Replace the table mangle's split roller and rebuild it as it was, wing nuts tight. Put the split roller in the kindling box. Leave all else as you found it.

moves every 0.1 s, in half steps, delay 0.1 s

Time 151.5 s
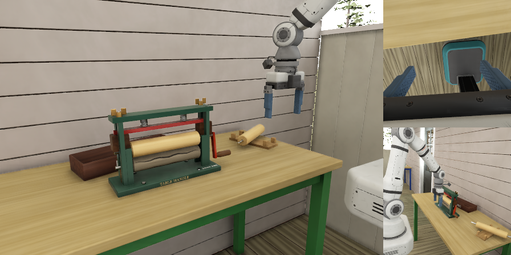C514 R572539452501600500589500546110e628421407

hold
B500500504
B500500513
B500500527
B500500544
R498500499 B500500560
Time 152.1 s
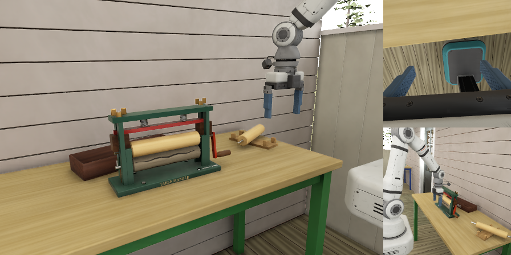C514 R571539450501600500588500548110e628421406

B501501575
R499500497 B501501586
R499500497 B501502596
B501502603
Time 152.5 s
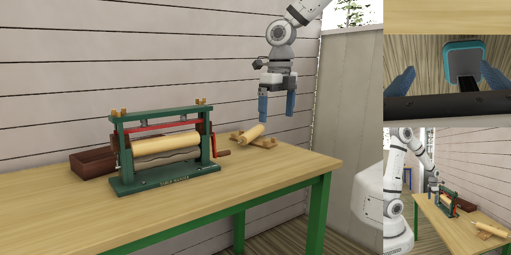C514 R562539438501600500580500560110e625421403

B502504608
B502504609
B501504606
R503498499 B501505599
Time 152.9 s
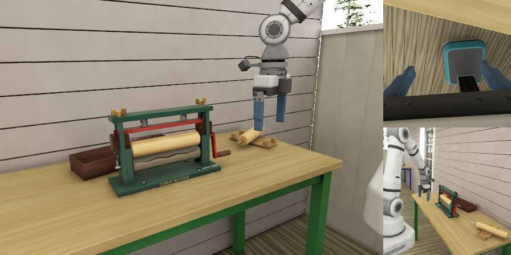C514 R551539414501600500563499578110e620421395

R498500499 B502507588
B500505576
B500507564
B501509545
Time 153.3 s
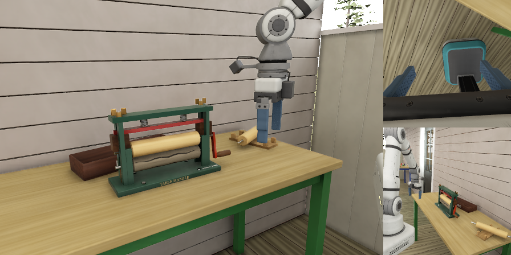C514 R547539397501600500548499587110e618421391

R494504501 B500508529
B502508520
B509509522
B519509531
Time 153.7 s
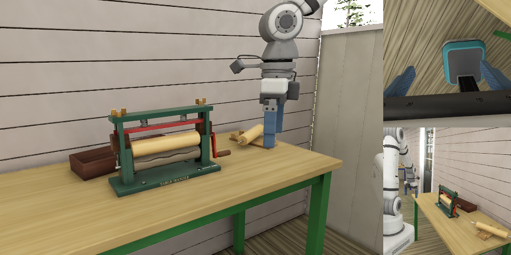C514 R546539389500600500542500591110e617421389

B528509537
B537508544
B545508552
B550507561
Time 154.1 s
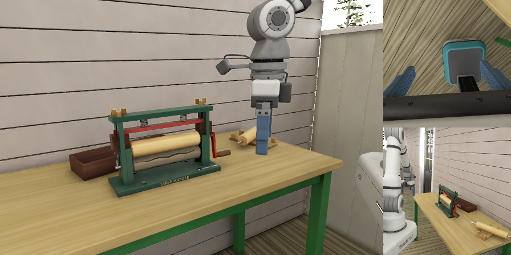C514 R534539378500600500529500596110e603421387

B553507569
B555508574
R499500497 B555509578
R499500497 B552509577
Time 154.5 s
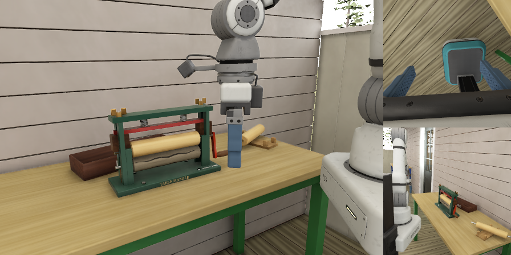C514 R519539365500600500513500599110e587421385

B548510571
B543512559
B536513549
B527513536
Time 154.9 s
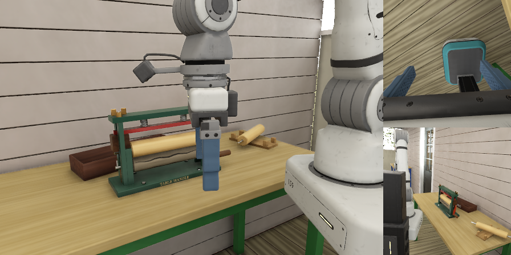C514 R505539346500600501492500600110e569421380

R502498504 B517515518
B507517500
R501500503
R503498502
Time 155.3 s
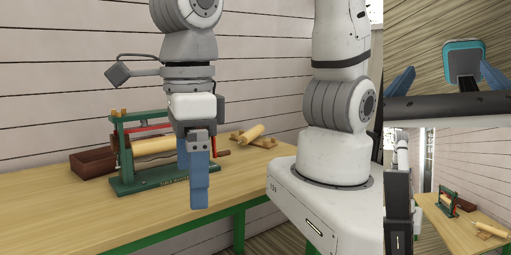C514 R500539337500600501483499598110e560421378

hold
hold
hold
hold
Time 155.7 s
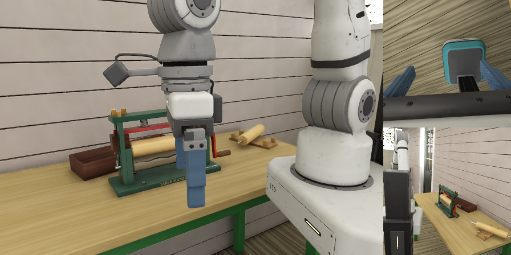C514 R500539338500600501484500599110e560421378

R495492511500504500500 B500500500
R487484525499508502500
R475478551499516502500
R472470573500524500500
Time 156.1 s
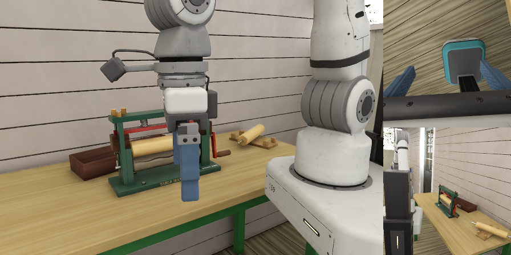C514 R497537342500600500488500599110e561420380

R464466587500528500500
R455468593500530500500
R453468596500532500500
R455468598502532501500
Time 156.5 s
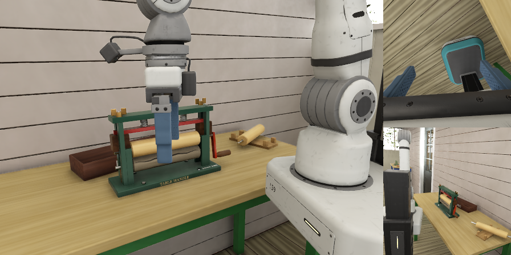C514 R490530360500600499509501600110e564419386

R457470599503532499500
R455470598503532499460
R454470599502532501460
R454470599502532501460
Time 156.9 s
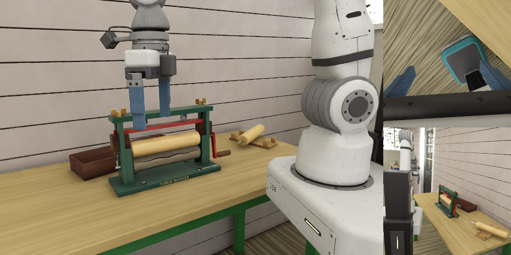C514 R482524379500600499529500596110e563420388

R457470599501532498460
R455472598501532498462
R454472599502532501500
R455472598502532501500
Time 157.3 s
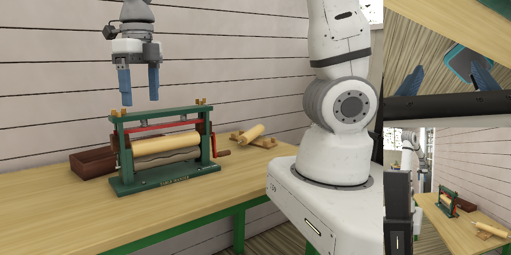C514 R472517402500600499554500584072e556421393

R457472599502532501500
R455474598502532501500
R455476598500530500500
R456476596500530500500
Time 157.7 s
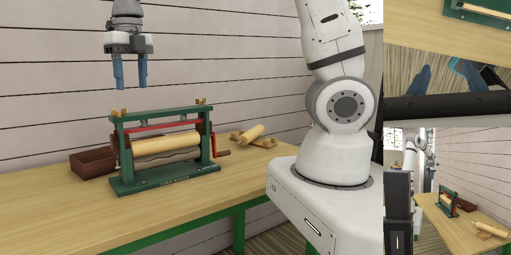C514 R462511423500600499572501569056e546424400

R457478594503530499500
R461482585503528499500
R471490563500522500500
R483498539500514500500
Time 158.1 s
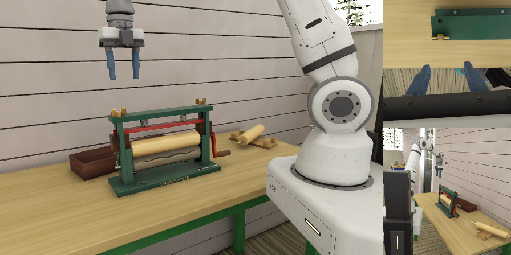C514 R454507442500600500585500553056e537429408

R493500517
hold
hold
hold
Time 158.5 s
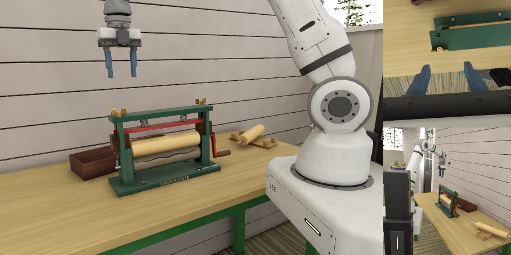C514 R452507446500600500587500549056e536430409

R500500500
R498502499
R496508499
R492526497
R486552495
R485568494
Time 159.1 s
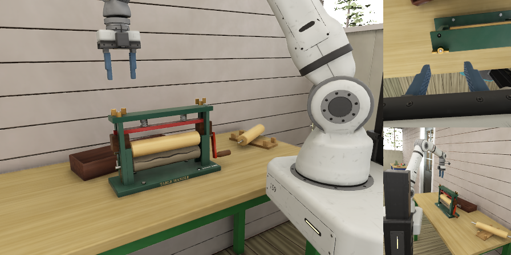C514 R451510446500600500587500549056e535430409

R483572496
R489562495
R494542498
R498522499
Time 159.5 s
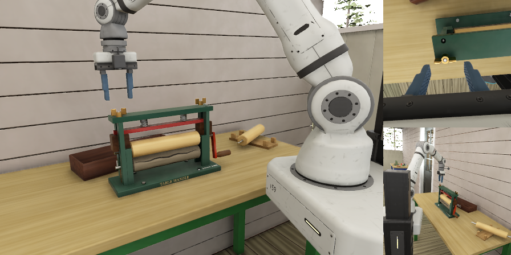C514 R448525444501600500587500549056e528434411

hold
R500500500
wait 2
R500506500500498500500
R499514497500494500500
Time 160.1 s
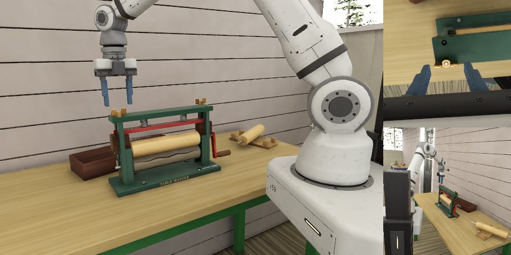C514 R448527444500600500587500549056e528434411

R499524497500494500500
R501530498
R500528500
R500520500
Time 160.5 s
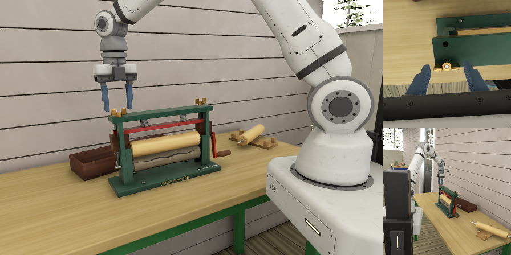C514 R448533444500600500585500552056e526436411

R500510500
hold
hold
R500498500500498500478
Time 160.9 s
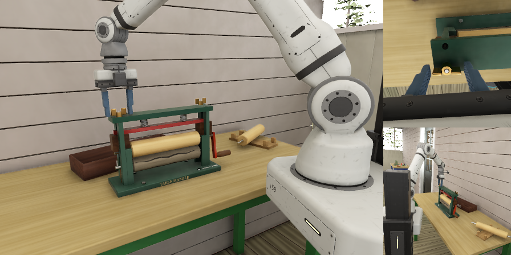C514 R448535444500600500585500552056e526436412

hold
hold
hold
R502500501
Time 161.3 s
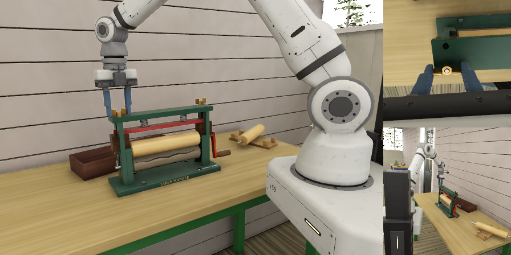C514 R448534444500600500585500553045e526436411

hold
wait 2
R502500501500456500500
R502500501500412500500
R502500501502392501500
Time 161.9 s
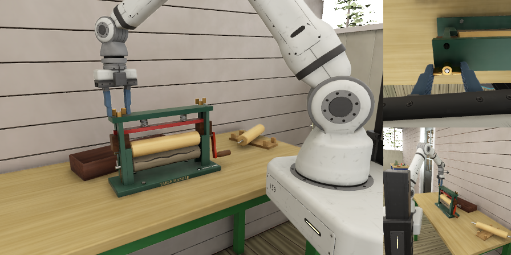C514 R448534444500600500572500570044e526436412

R502500501502398501500
R502500501502436501500
R502500501502476501500
hold
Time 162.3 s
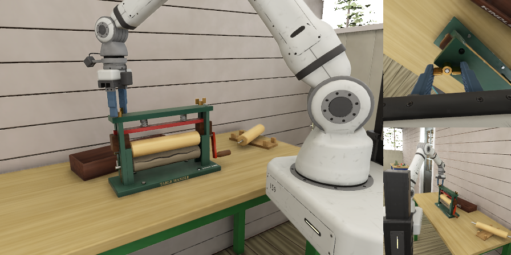C514 R448534444500600500523500597044e526436412

hold
R502500501500500500512
hold
hold
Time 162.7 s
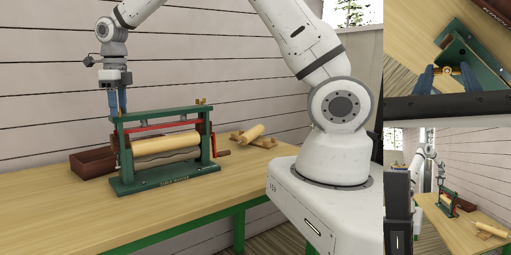C514 R448534444501600500521500598044e526436412

hold
hold
hold
R487494501
R475488505
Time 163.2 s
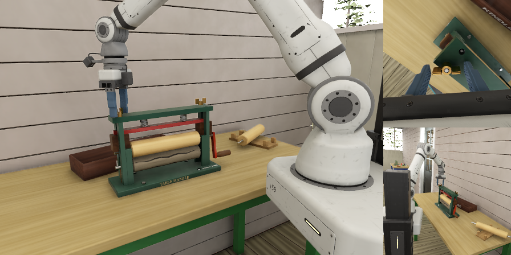C514 R448534444500600500521500598056e525436412

R471486514
R479486524
R495490535
R512498535502502501500
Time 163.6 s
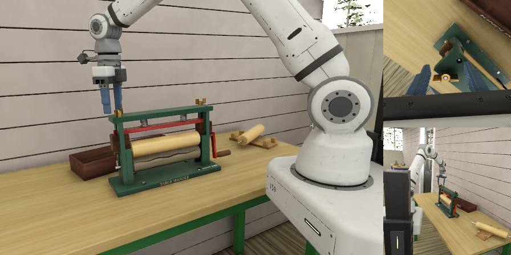C514 R443531448501600500521500598056e523439414

R525500510502510501500
R531498483500518500500
R539498476500522500500
R547500484498522499500
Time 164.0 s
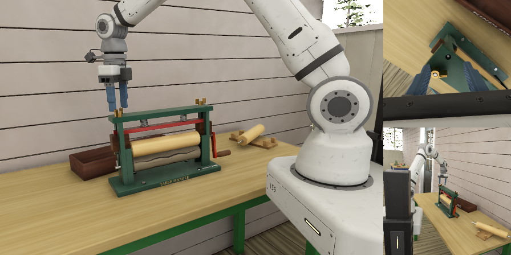C514 R448531449500600501530500595056e527435413

R549498500498522499500
R539498514500522500500
R521500526500522500500
R505498535498522499500
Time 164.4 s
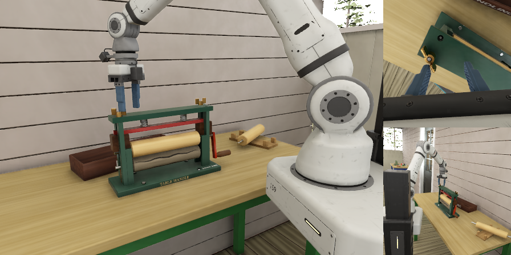C514 R455531449500600500544500590057e532432412

R486498534498522499500
R470500523500522500500
R464500507503522499500
R468500490501524498500
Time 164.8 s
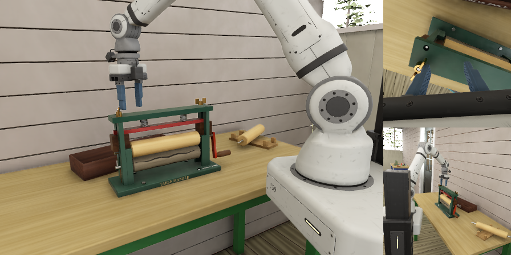C514 R454531455500600499558501582056e530435415

R480500472500524500500
R493498461501522503500
R511500456499522502500
R527500458500522500500
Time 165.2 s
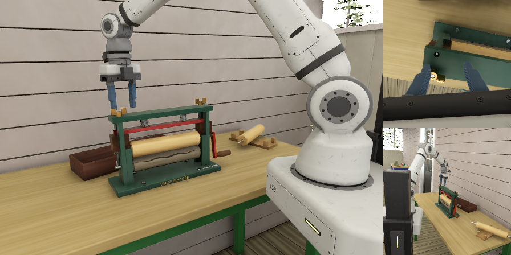C514 R450531450500600500572500569055e528435413

R538500466498522499500
R543500469496522499500
R549500478495520497500
R552500492495516494500
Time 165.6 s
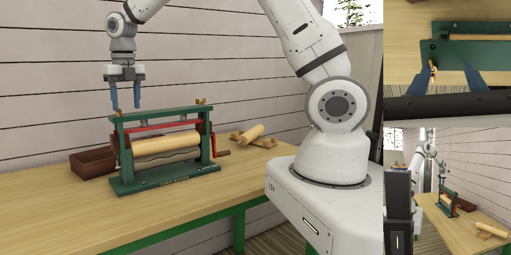C514 R453531448497600503585501553059e534431410

R546498507493514493500
R536498522493514493500
R521498529496516492500
R506496531498518492500
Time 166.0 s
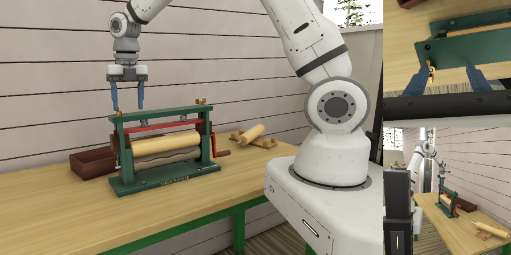C514 R454531448496600500591503542062e534432411

R487498513502522494500
R480500494502522497500
R486500464501522498500
R497498452500522500500
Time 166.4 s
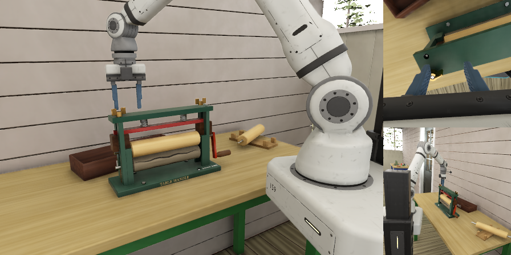C514 R452531449500600500597500526056e530434412

R513498456500522500500
R527498460498522499500
R534498475498522499500
R536500498500522500500
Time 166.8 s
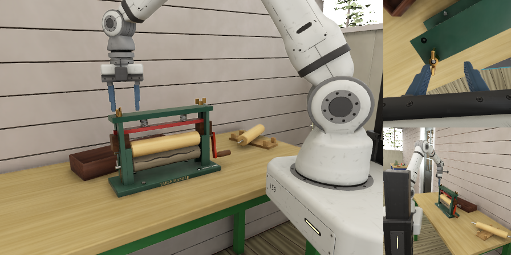C514 R454531441500600500599500512056e533431408

R532500517500522500500
R521498529498522499500
R502498536498522499500
R490500536500524500500
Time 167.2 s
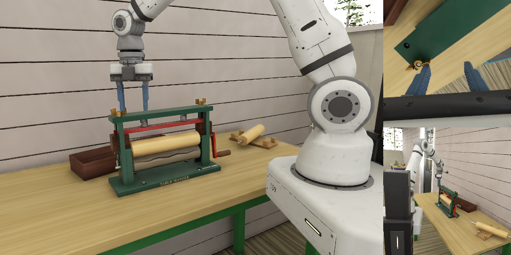C514 R460531443500600499600500493056e536430409

R474500524502524501500
R465500505500522500500
R462498484500522500500
R466500472500522500500
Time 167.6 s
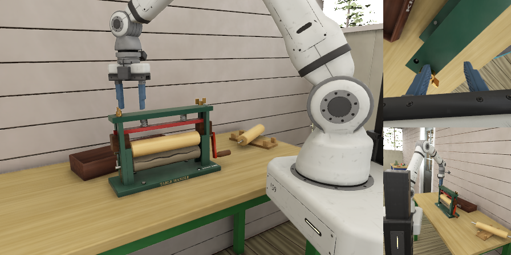C514 R456531447500600500598500478055e533432411

R468498480
R466500496500500500500
R479500505500474500500
R493500503500450500500
